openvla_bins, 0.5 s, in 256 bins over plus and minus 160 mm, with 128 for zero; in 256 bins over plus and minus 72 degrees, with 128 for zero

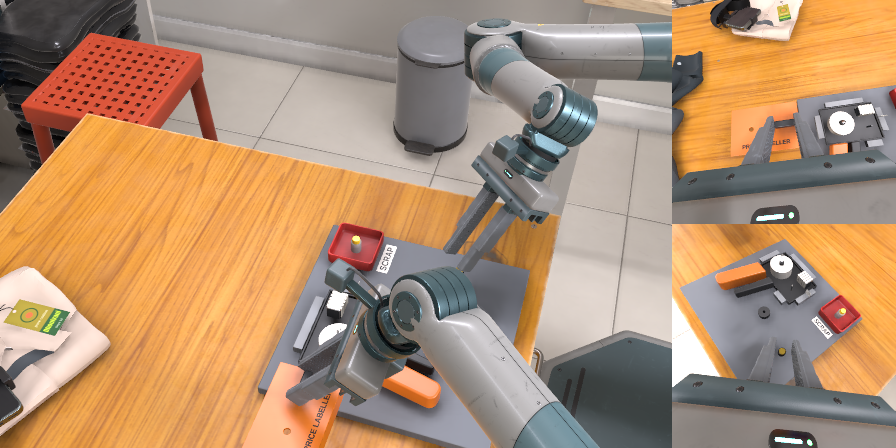R 188 47 1235, -49 76 43, -45 -64 62, 28. L -39 196 1020, -53 44 72, 32 -69 65, 35. Camera 1006, -2 -69 -72

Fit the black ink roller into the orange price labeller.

128 137 136 128 128 128 56 128 128 128 128 128 128 47
